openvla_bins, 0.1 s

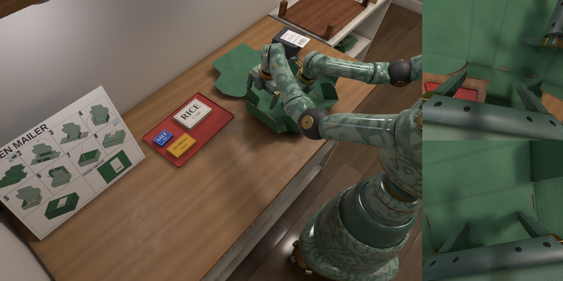R 338 -185 1332, -17 42 89, 71 -58 41, 106. L 190 -169 1238, -7 53 85, 68 65 -35, 110. Base. Camera 989, 0 -59 -81

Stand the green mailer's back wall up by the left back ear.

128 128 128 128 128 128 247 136 132 120 119 135 123 252 128 128 128
